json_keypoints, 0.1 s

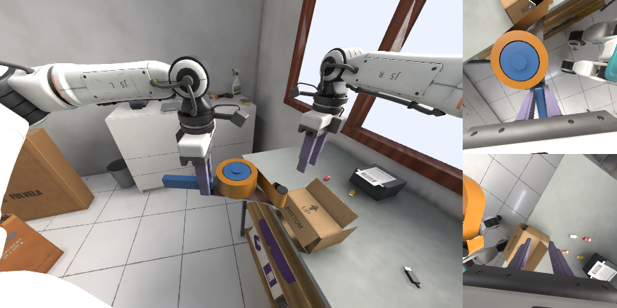R 578 -21 196, 0 0 -100, 89 -46 0, 46. L 385 214 186, 0 0 -100, -94 -35 0, 22. Base. Head 24 34. Camera 151 37 484, 75 34 -57, 41 -91 0
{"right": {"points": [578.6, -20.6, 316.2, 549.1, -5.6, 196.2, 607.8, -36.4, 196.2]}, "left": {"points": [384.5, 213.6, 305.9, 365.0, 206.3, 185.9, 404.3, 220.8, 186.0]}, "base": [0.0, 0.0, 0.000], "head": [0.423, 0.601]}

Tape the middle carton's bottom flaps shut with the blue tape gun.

{"right": {"points": [578.2, -21.2, 316.5, 549.0, -5.9, 196.4, 607.7, -36.7, 196.6]}, "left": {"points": [383.8, 213.7, 307.5, 375.2, 209.6, 187.4, 393.9, 216.5, 187.5]}, "base": [0.0, 0.0, 0.104]}
